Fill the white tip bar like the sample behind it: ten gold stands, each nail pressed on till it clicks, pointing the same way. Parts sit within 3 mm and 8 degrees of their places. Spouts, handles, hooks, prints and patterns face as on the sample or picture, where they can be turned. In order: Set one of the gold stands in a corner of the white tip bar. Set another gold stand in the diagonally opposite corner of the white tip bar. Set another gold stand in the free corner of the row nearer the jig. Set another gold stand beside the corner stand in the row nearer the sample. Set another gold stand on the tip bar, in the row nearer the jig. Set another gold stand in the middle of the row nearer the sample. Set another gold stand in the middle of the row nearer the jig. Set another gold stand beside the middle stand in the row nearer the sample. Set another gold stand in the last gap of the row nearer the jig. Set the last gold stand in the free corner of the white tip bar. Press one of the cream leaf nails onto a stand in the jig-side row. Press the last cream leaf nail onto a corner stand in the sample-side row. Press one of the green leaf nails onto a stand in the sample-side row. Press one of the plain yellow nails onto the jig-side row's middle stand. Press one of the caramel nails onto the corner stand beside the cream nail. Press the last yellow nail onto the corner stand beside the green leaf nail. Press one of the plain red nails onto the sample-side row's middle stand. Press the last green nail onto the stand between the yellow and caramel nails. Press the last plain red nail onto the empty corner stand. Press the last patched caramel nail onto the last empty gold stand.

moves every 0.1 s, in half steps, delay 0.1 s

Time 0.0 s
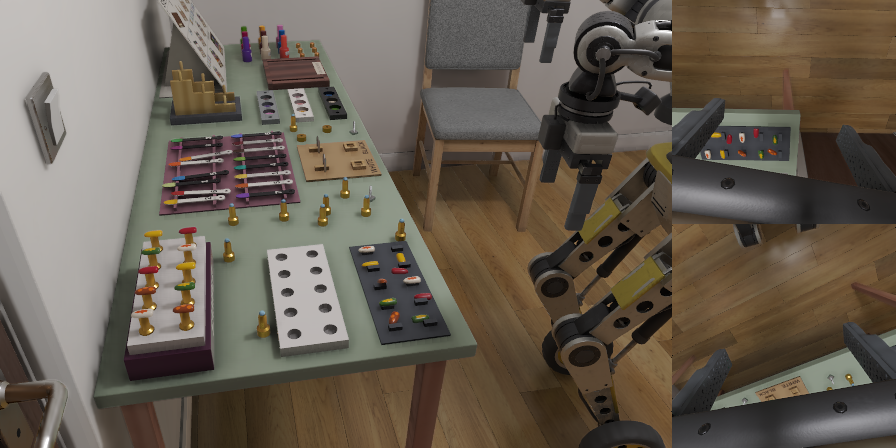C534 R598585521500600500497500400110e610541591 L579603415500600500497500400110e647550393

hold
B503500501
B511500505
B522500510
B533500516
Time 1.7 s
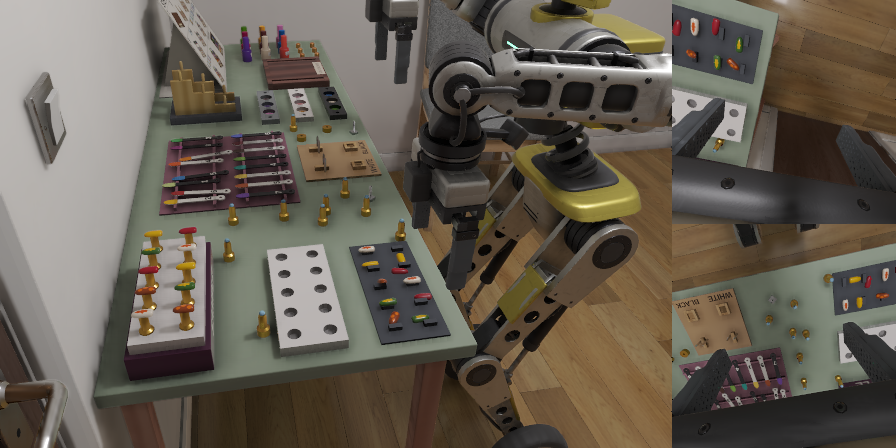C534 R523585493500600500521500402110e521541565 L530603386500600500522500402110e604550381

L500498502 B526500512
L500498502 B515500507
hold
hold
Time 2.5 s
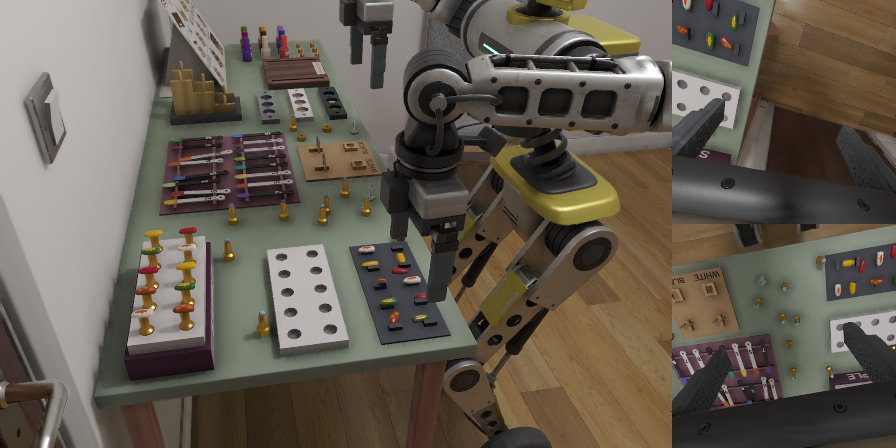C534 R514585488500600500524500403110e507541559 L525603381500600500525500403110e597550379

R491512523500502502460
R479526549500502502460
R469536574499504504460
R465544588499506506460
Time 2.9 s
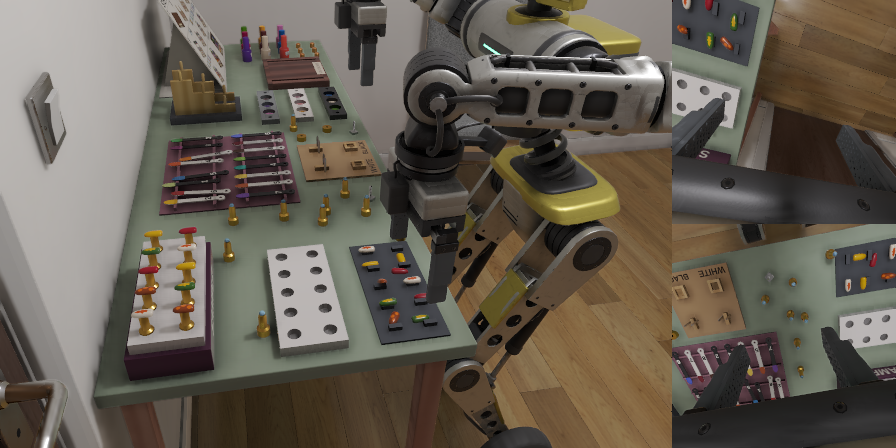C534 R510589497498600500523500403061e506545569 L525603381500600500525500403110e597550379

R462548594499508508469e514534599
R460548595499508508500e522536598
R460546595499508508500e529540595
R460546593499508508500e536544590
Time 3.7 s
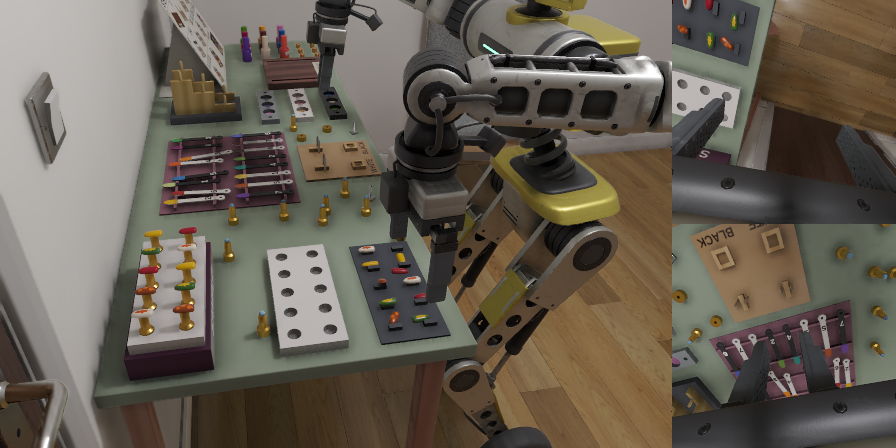C534 R494609536486599498511500401030e518561604 L525603381500600500525500403110e597550379

R460548593501508510500e564538562
R460546595501510508500
R460546595499510508500
R460548595499508508500
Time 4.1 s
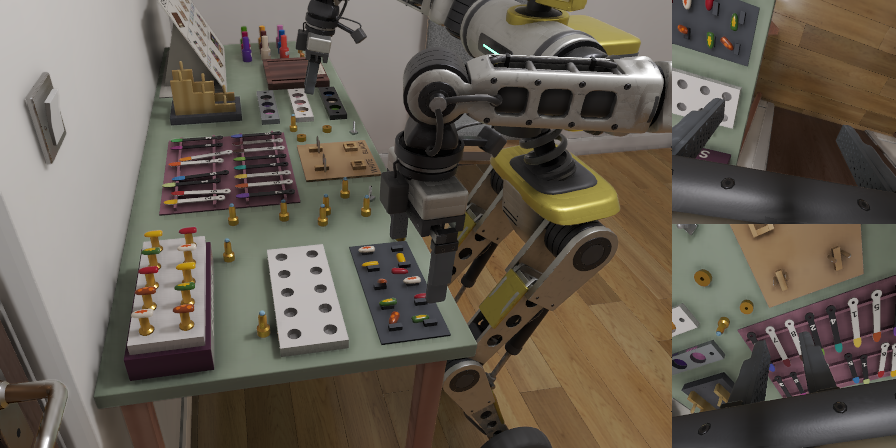C534 R485620559479598499503500400030e535571620 L525603381500600500525500403110e597550379

R462550594501506508500
R463554588501506506500
R467566578501504504500
R472572567501504504500
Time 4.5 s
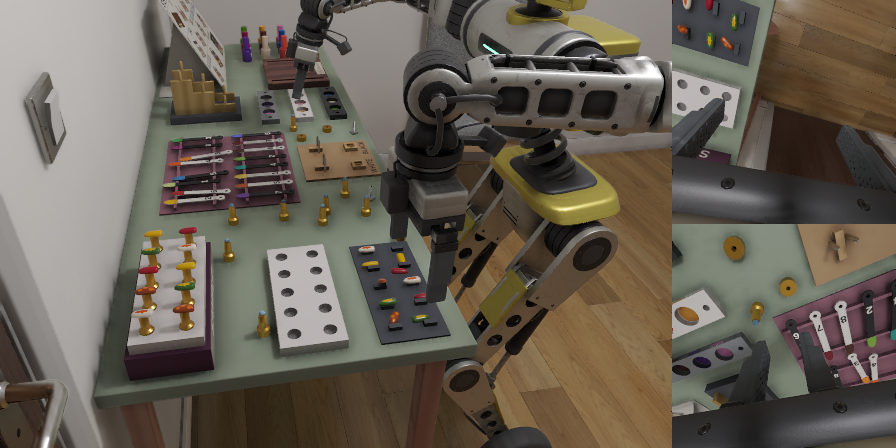C534 R478631576475597500499500400030e543576625 L525603381500600500525500403110e597550379

R484564542
R493548519
R497526506
R500508500
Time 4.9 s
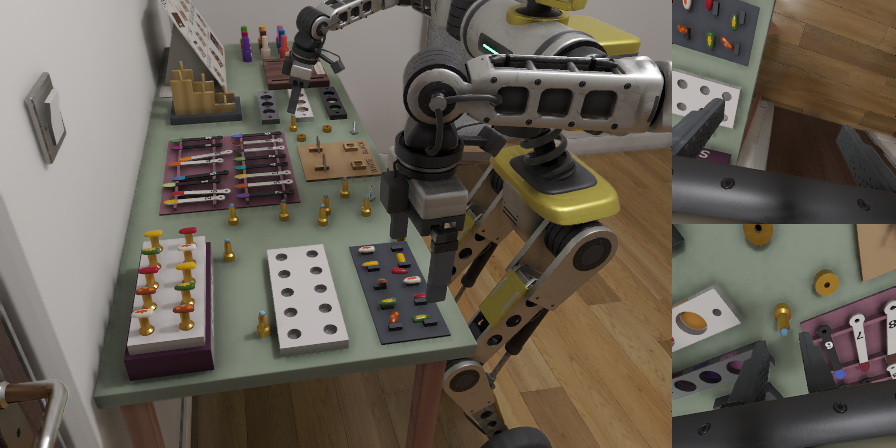C534 R475643584474597501498500400030e546578626 L525603381500600500525500403110e597550379

hold
hold
R500516498
R501534496
R500538498
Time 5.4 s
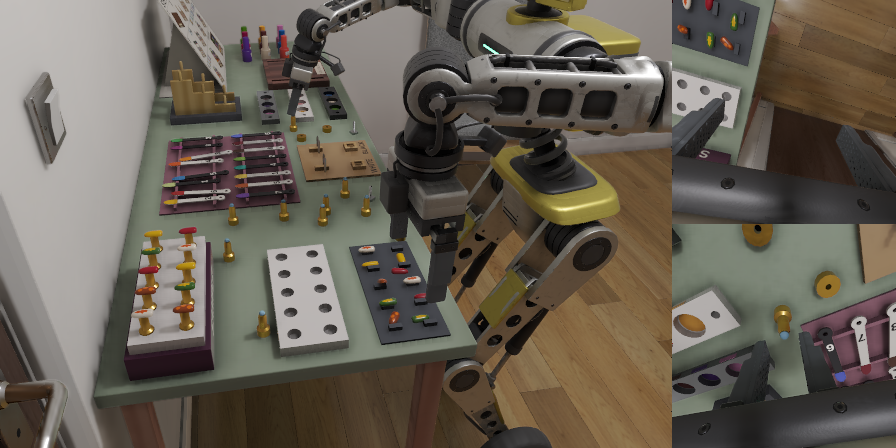C534 R475646584474597501498500400030e545578625 L525603381500600500525500403110e597550379

R500532498
R500520498
R500510500
hold
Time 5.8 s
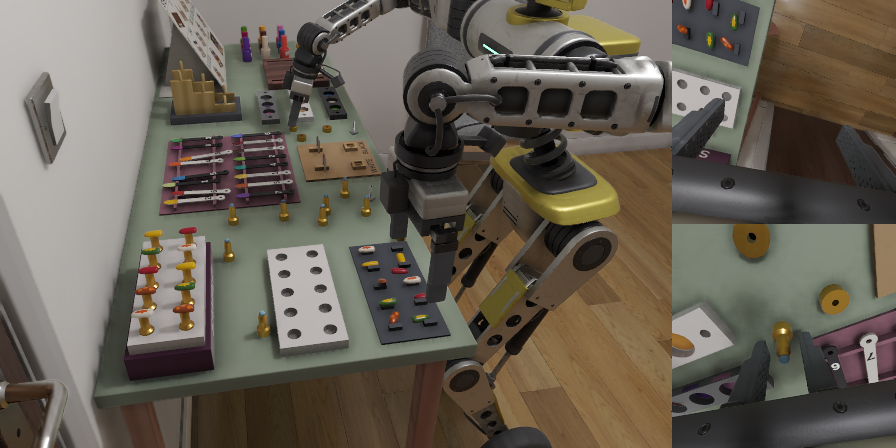C534 R475652583474597501498500400030e544578625 L525603381500600500525500403110e597550379

hold
R500500500500500500470
hold
hold
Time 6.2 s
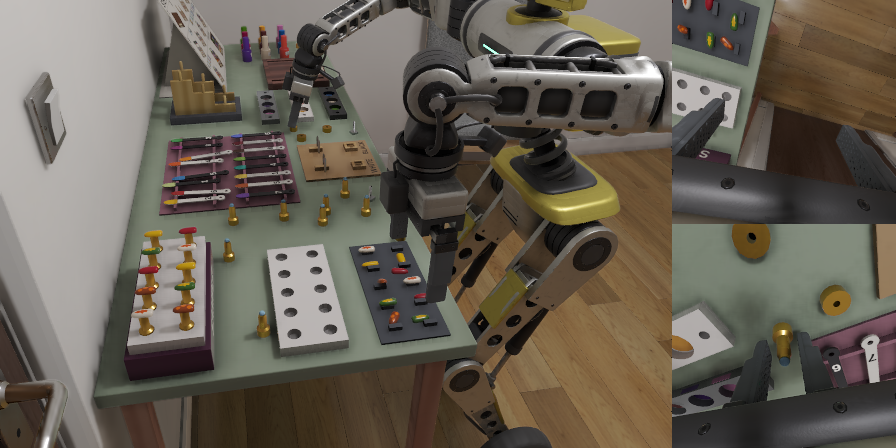C534 R475652584474597501498500400012e544578625 L525603381500600500525500403110e597550379

hold
R500496498
R503472496500498500500
R501446492500496500500
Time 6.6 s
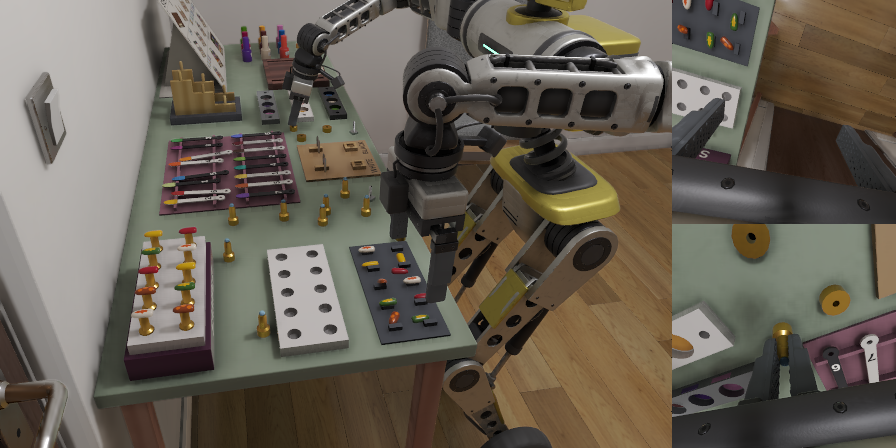C534 R475651583474597501498500400010e544578625 L525603381500600500525500403110e597550379

R504426474500494500500
R505420450500492500500
R509442423500490500500
R510470402500488498500e445482474
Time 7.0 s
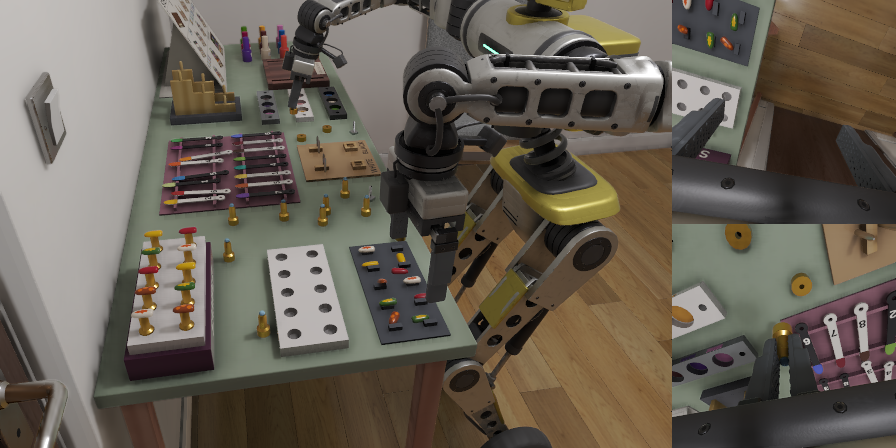C534 R476635573473596499504500400010e542577624 L525603381500600500525500403110e597550379

R511490393500488498500e434478464
R512498391500488500500
R514500391500488500500
R514500389498486500500
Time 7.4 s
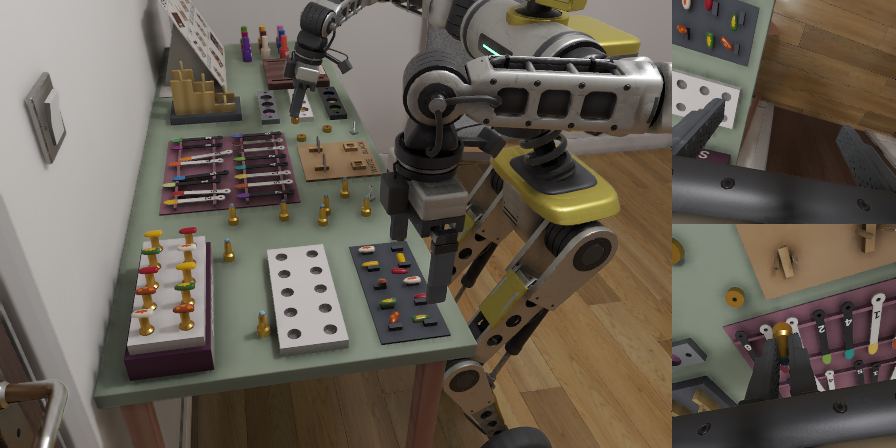C534 R479633550474597497513501401010e526573614 L525603381500600500525500403110e597550379

R514502389498486500500
R512500389498486500500
R512500391500486500500
R514500391500486500500e440488411
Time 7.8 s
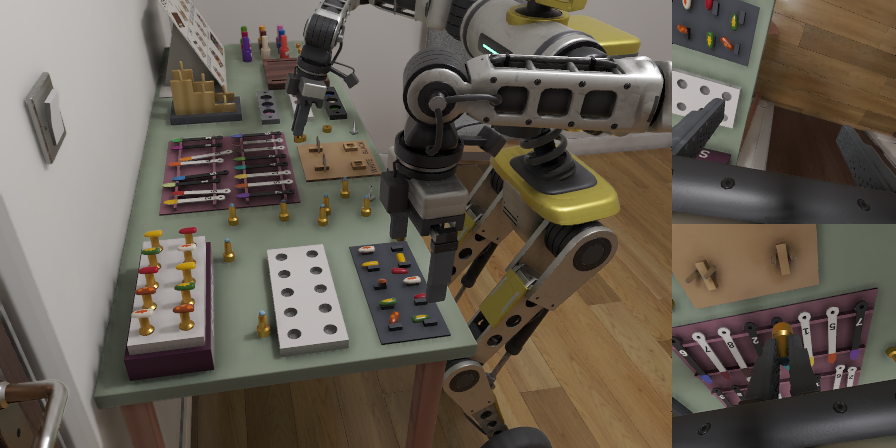C534 R482634526475597494524501403010e511571598 L525603381500600500525500403110e597550379

R514500391498486500500e449488408
R512498391498486500500
R512500391500488502500
R514498389500488502500
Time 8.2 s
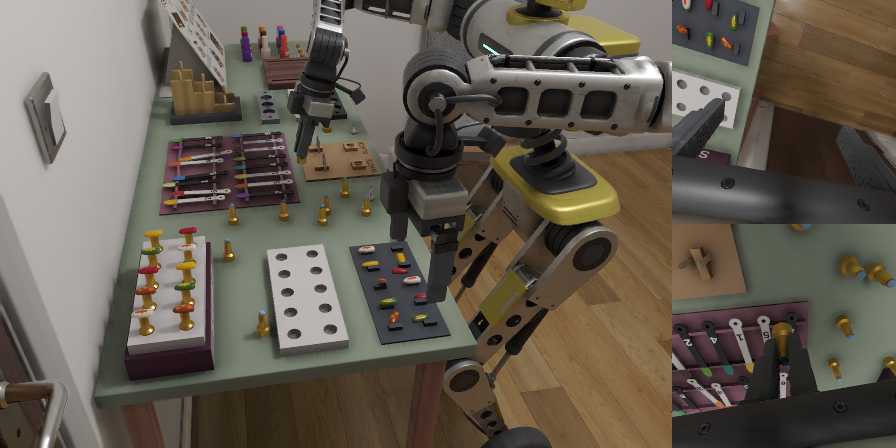C534 R484634505476597492532500405010e503569583 L525603381500600500525500403110e597550379

R514500391498486500500
R514500391498488500500
R514500391500488500500
R514500391500488500500
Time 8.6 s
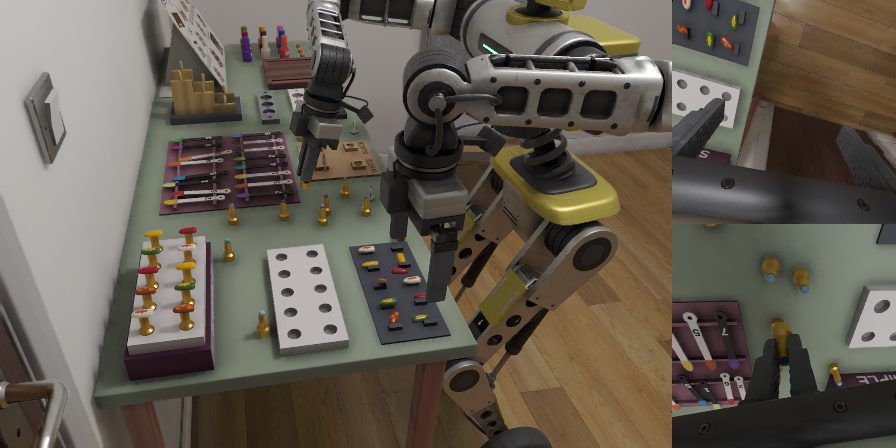C534 R488634478477597490542501409010e498570555 L525603381500600500525500403110e597550379

R512502391498490500500
R511506393498492502500
R511528407500492502500
R509550424
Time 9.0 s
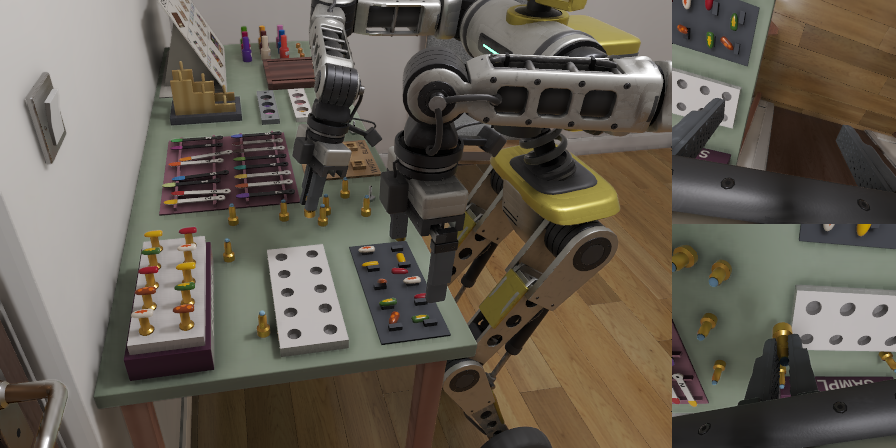C534 R490636455477597488548501412010e501573533 L525603381500600500525500403110e597550379

R503556454498498500500
R501546482
R498526498
hold
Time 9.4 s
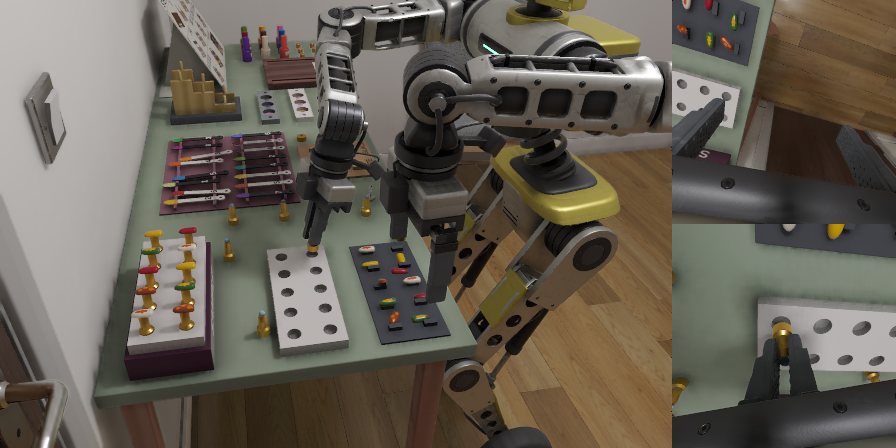C534 R491645449478597487549500413010e504579527 L525603381500600500525500403110e597550379

hold
R500502502
hold
hold
hold
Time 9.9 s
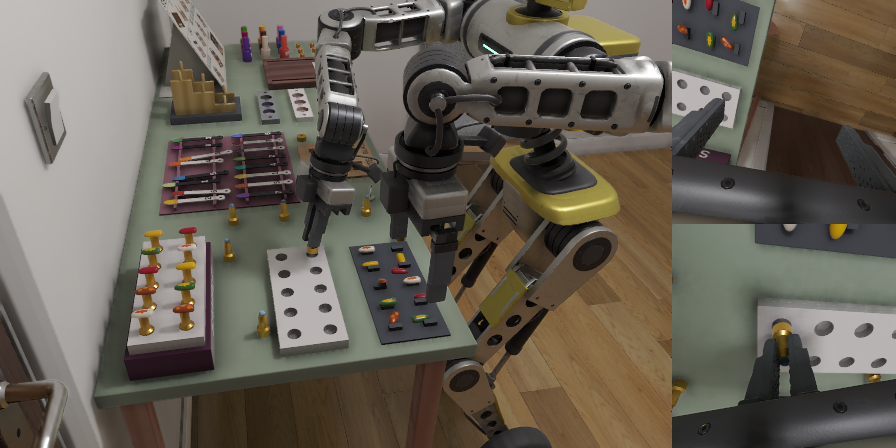C534 R491646449478597487549500413010e504579527 L525603381500600500525500403110e597550379

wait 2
R500508502
R500518502
R500522500
R500518500
R500510500
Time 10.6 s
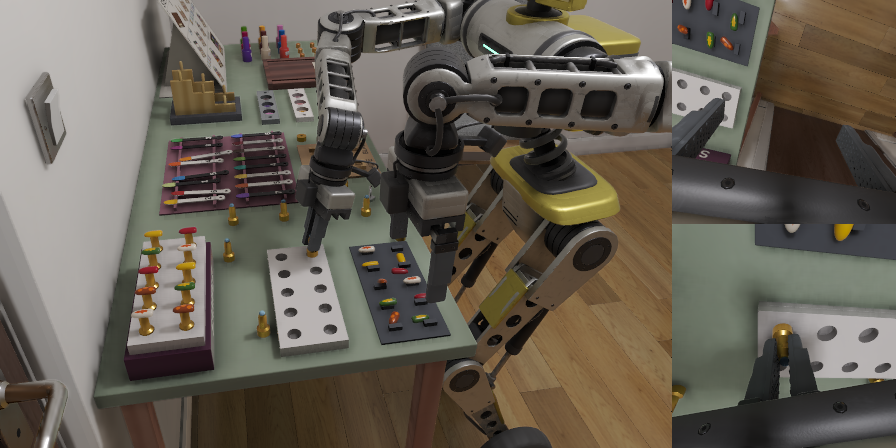C534 R491649449477597487548500413010e504581527 L525603381500600500525500403110e597550379

hold
hold
R500502500500500500517
hold
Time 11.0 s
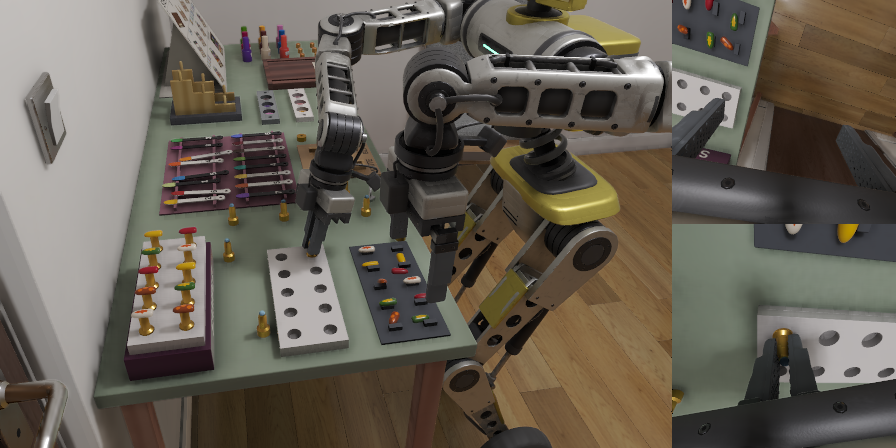C534 R491650449477597487548500413022e504582527 L525603381500600500525500403110e597550379

hold
hold
R500494500
R500474500
R500448502
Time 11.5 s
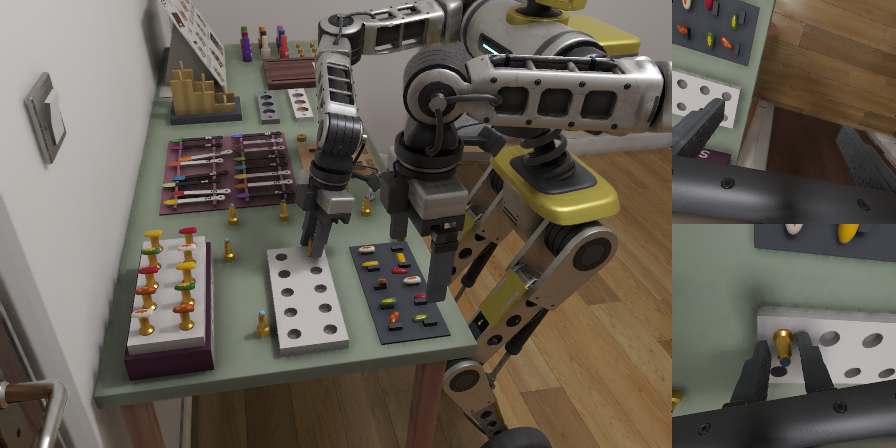C534 R491649449478597487549500413027e504580527 L525603381500600500525500403110e597550379

R501424508
R501414520
R499428550
R497450580502500498500
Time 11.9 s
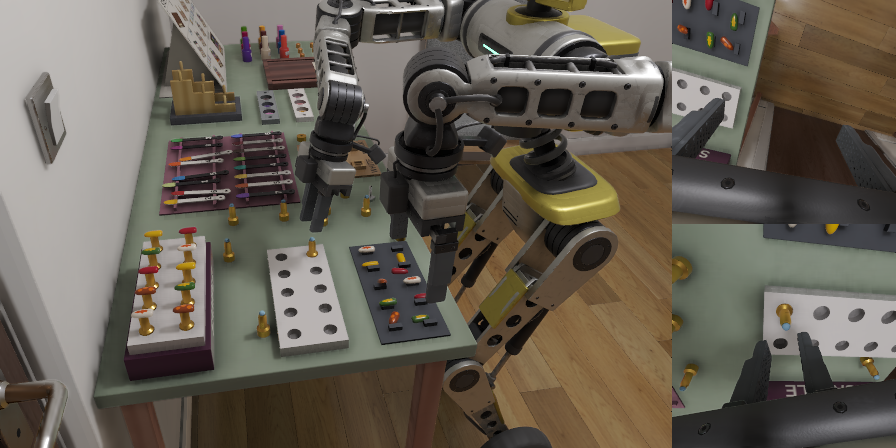C534 R491635451477597487549500413027e502573530 L525603381500600500525500403110e597550379

R498470599503500494500
R499482605503500494500
R499488607505500495500
R499488607505500493500
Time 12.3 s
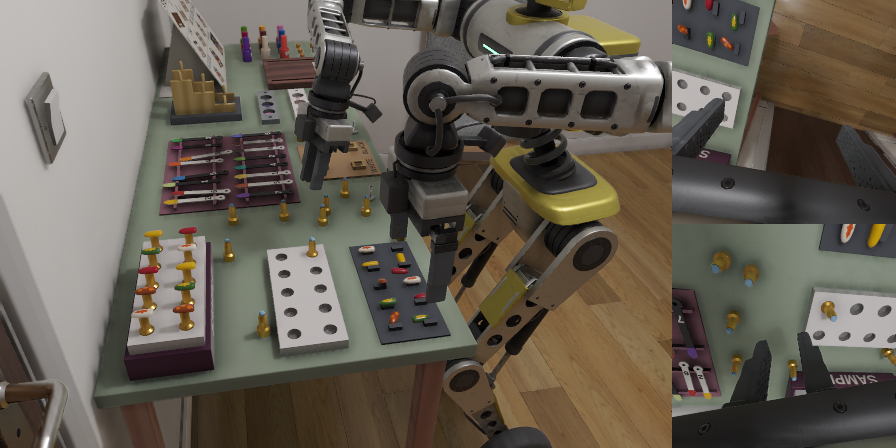C534 R491627471480597488549500413027e499568549 L525603381500600500525500403110e597550379

R499488605505500493500
R499488605505500493500e515490595
R499488607505500493500e523490596
R499488607505500493500
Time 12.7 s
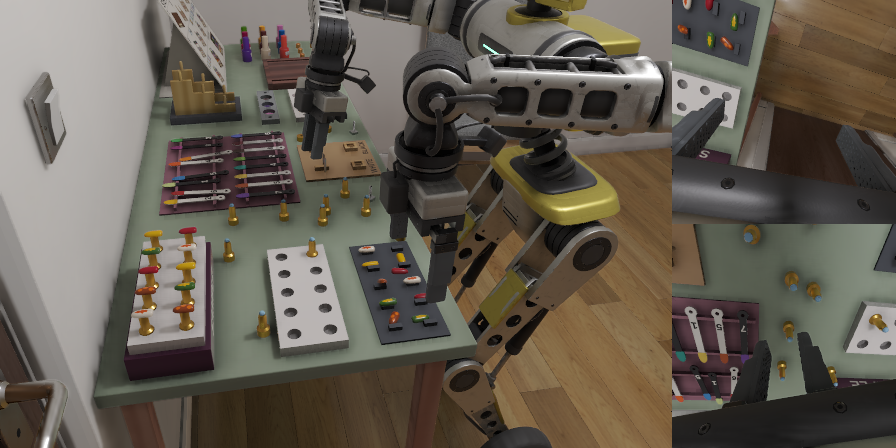C534 R490624494484598491549500413027e500567570 L525603381500600500525500403110e597550379

R499488607505500491500
R499486605505500491500
R499486605505500493500
R499486605505500493500
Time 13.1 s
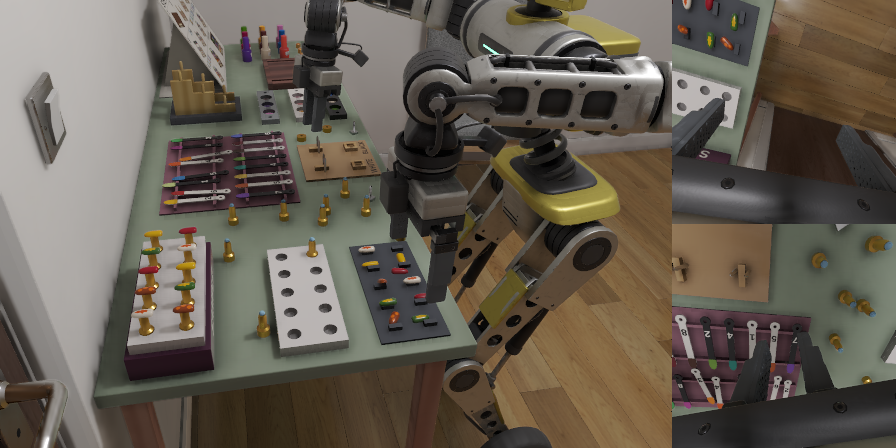C534 R490621517490599494549500413027e507567591 L525603381500600500525500403110e597550379

R499486605505500493500
R499486605505500495500e561502569
R499486603505500495500
R499486603503500492500
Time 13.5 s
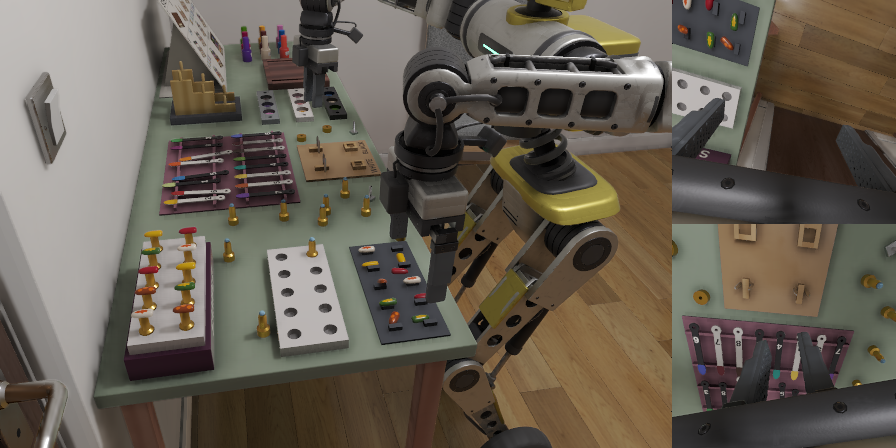C534 R490618539495600497549500413027e520568608 L525603381500600500525500403110e597550379

R498488601503502494500
R499488595505502497500
R499490575505500497500
R499492550
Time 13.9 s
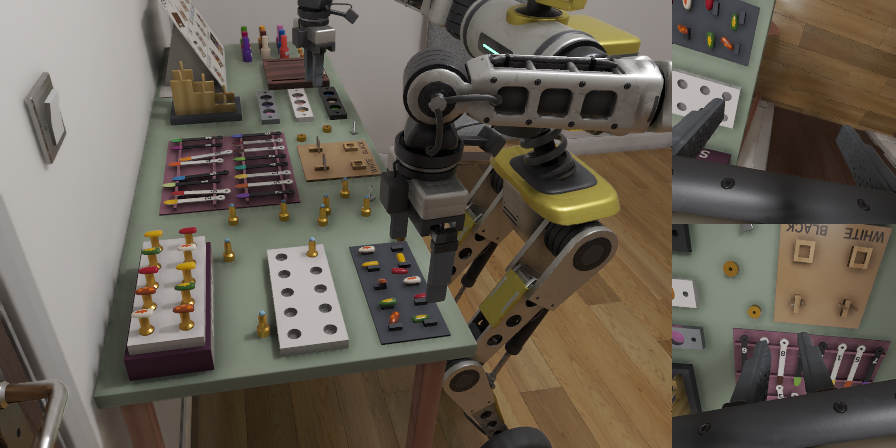C534 R490615561499600499548500413027e533571619 L525603381500600500525500403110e597550379

R499496524
R499500508
hold
hold
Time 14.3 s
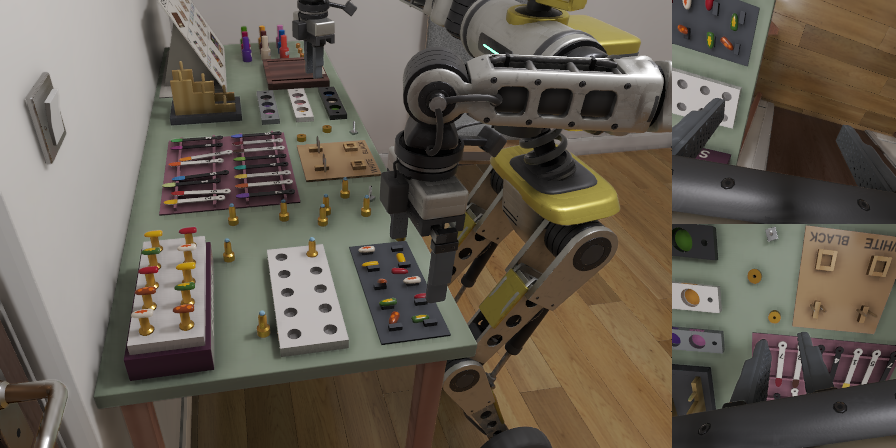C534 R489614568499600500549500413027e537572621 L525603381500600500525500403110e597550379

hold
hold
R500498498
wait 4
L503500496500498500500
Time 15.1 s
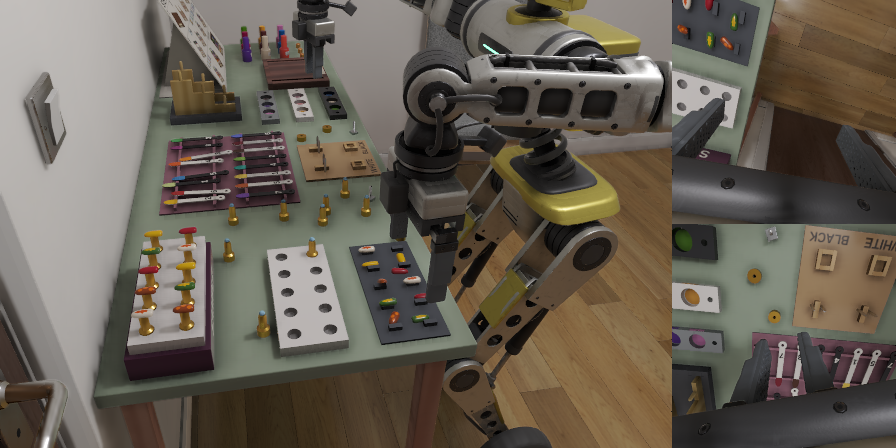C534 R489614568499600500549500413027e536572621 L525603381500600500525500403110e597550379

L505498493502496502500
L508498487504492503500
L511498481506490503500e519508497
L514498476505488505500e523508497
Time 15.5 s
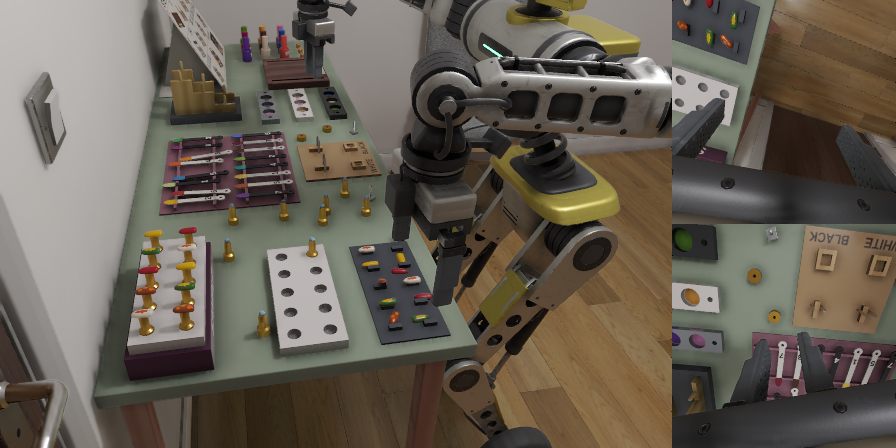C534 R489614568499600500549500413027e536572621 L526602378498600502530503405110e600552378

L518498474507486507500e527514496
L520500473509482507500e531520494
L520504471511480508500e531524494
L520508471513480508500e529530494
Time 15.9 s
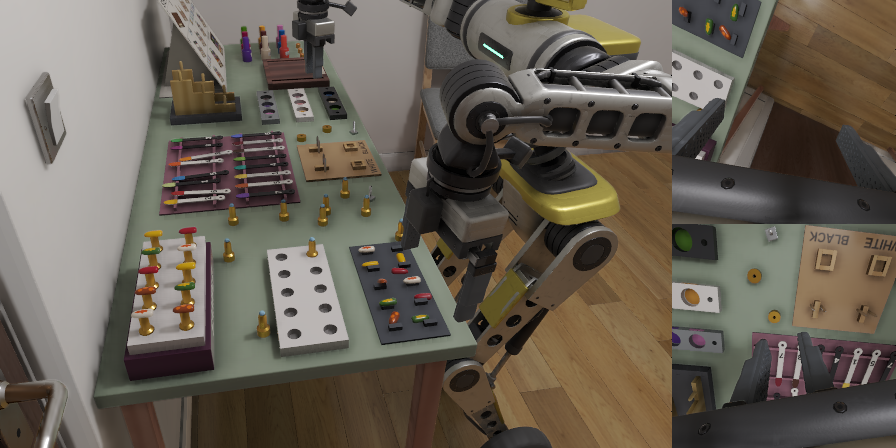C534 R489614568499600500549500413027e536572621 L530602373493599507539509409110e604554377

L520512473517480508500e531536494
L518516476519480509500e527542494
L515520482521482509500e521550493
L508526489523482509500e517554494
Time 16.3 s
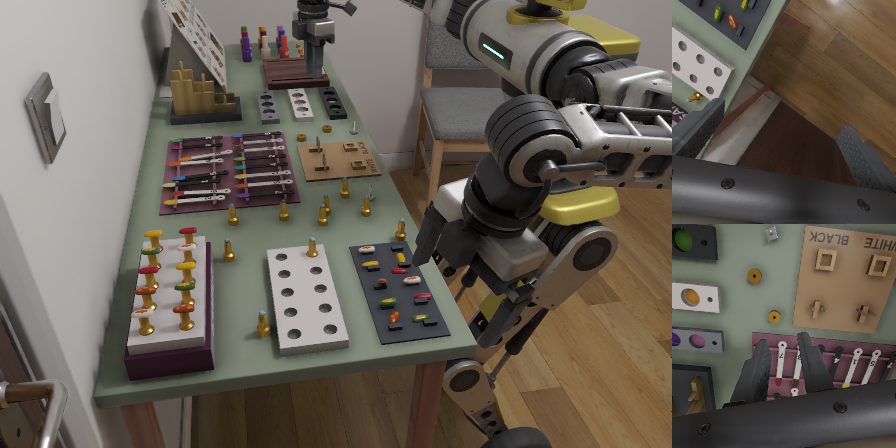C534 R489614568499600500549500413027e536572621 L534605368484597519551524418110e611562376

L499530496525484510500e509554495
L492532503525488510500
Re502500500 L482532512527490510500e492562497
L471534520527492508500e480558497
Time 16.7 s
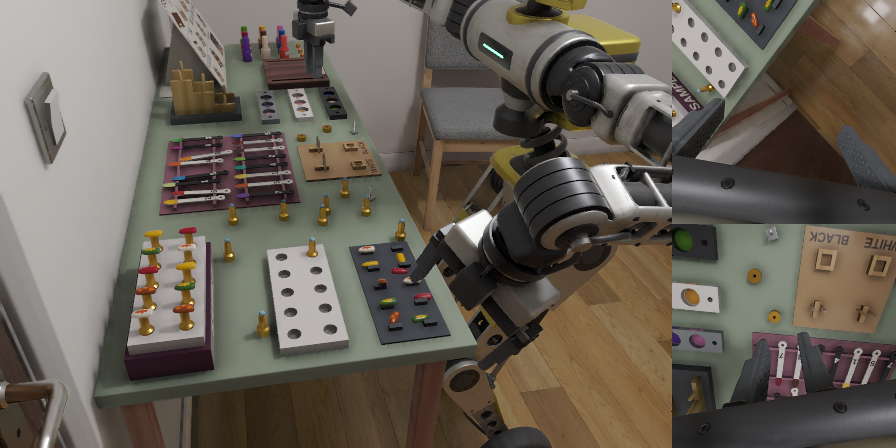C534 R489614568499600500549500413027e537572621 L533612368473589537557545432110e613578375

L462534527523496505500e472556500
L453538530520496503500e456556500
L446546527514496498500e447550503
L437550527507496493500e439544505
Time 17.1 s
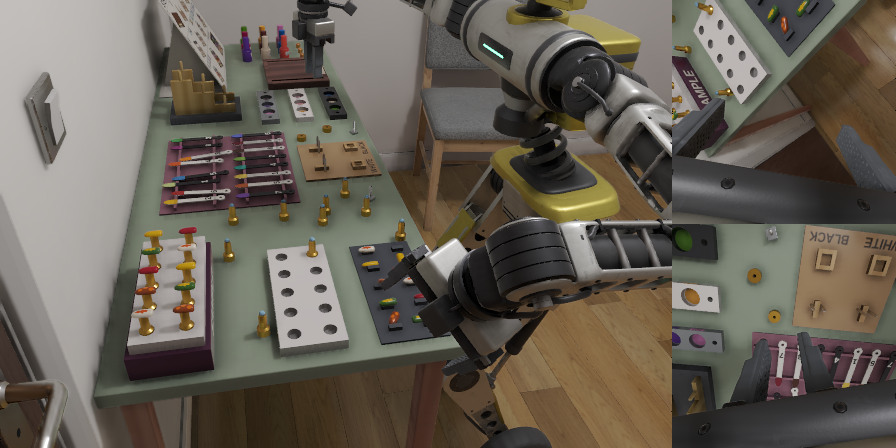C534 R489614568499600500549500413027e536572621 L523621373470582549559556442110e604590375

L433546531501496490500e430538508
L428538534497498490500e426528512
L426528536492500489500e421514513
L426518538487500490500e421500513
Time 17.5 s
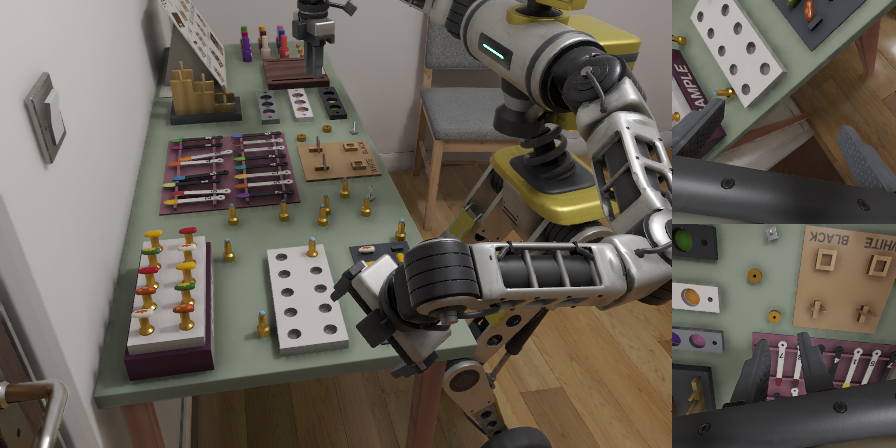C534 R489614568499600500549500413027e536572621 L510629380476584548563552442110e592596376

L426508538483502492500e423492517
L428500536479504491500e422486521
L432492537477506493500e426476522
L436486537476510497500e430474524
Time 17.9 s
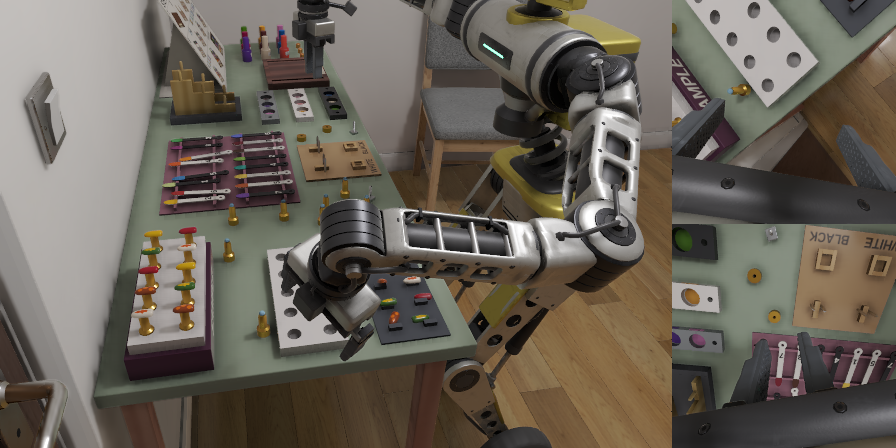C534 R489614568499600500549500413027e536572621 L494630388483591537565538435110e575595380

L444484538474518496500e433470529
L452484542474528496500e433470533
L457480544476534497500e439464534
L466478542477534495500e447464535
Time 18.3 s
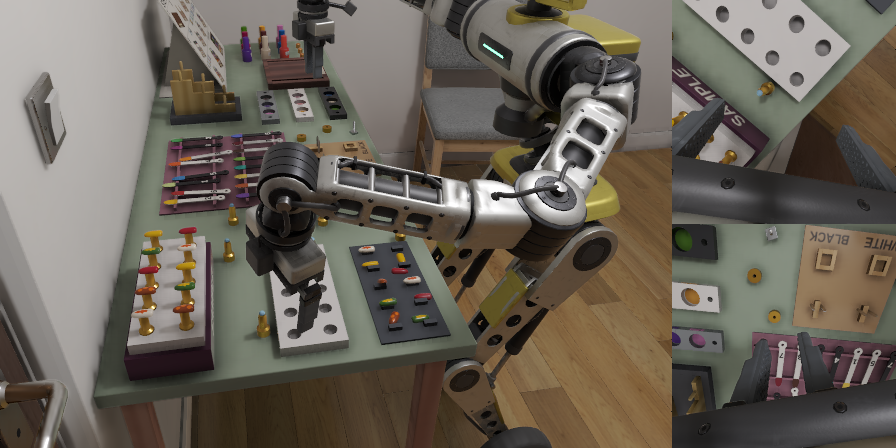C534 R489614568500600500549500413027e536572621 L481626398492598519552521417110e556586388

L473478535479534495500e453464534
L478480529480530495500e461468531
L483480522482524495500e468474528
L486482516486520498500e477478521
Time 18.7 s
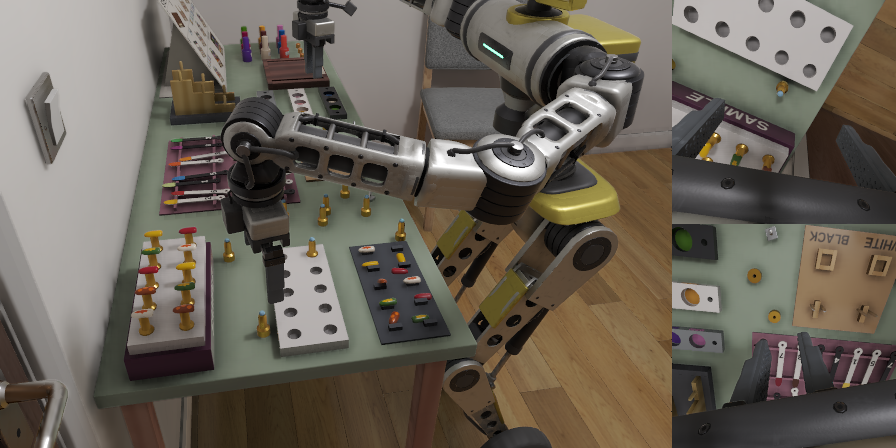C534 R489614568499600500549500413027e536572621 L476622404499600505532505405110e547580395

L490486511490514499500
L495492507494508499500
L497496504498504500500
L498498502
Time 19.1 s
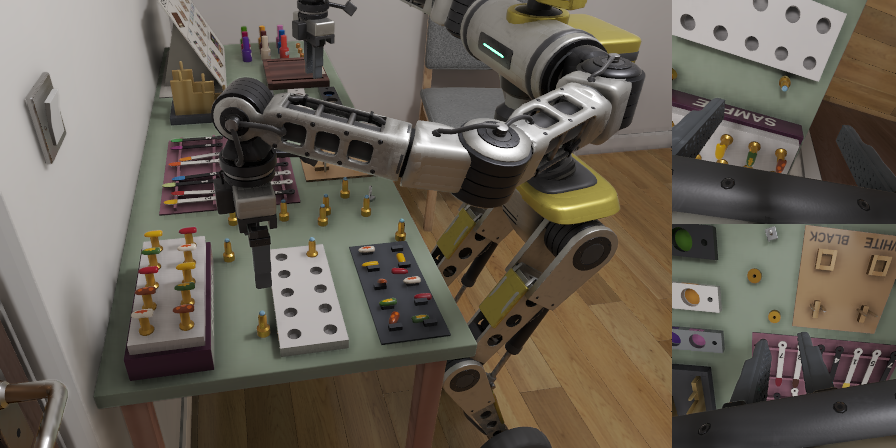C534 R489614568499600500549500413027e537572621 L474620406500600500525500403110e545577397

hold
L500500500
hold
L500510500500500500460
L500528500498500500460
